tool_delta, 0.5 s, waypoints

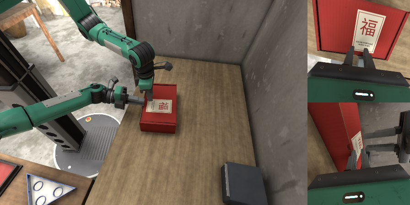R -73 542 442, 97 21 -8, 21 -98 -3, 13. L -31 516 454, 10 99 -4, -9 -3 -100, 25. Base. Camera 633, -3 78 63, 100 3 0

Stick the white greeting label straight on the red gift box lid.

R413543462527500499540 L481384433480530503548 B500500500
